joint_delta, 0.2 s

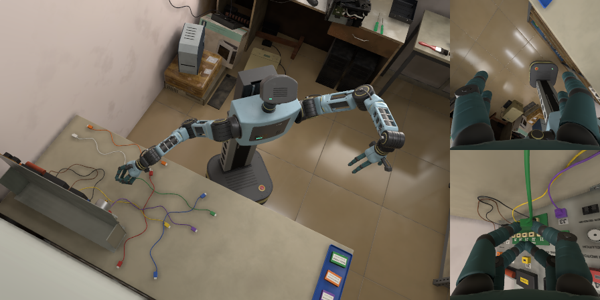R joints -41 16 79 115 18 -67 -55, 73 -759 144, 4 -81 -59, 100 5 0, 11, tips 18 -11 130, 19 16 131, -19 4 130, -19 -5 130. L joints 152 40 -129 74 -50 109 -66, 455 299 460, 0 0 -100, 0 -100 0, 112, tips 19 66 131, 19 -66 131, -19 -66 131, -19 66 131. Torso joints 645. Base. Camera 801 -591 1730, -41 22 -89, 32 94 8

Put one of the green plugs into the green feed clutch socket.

R429550546427721605316489t501535473i500449450m500456450r500544450 B500500500
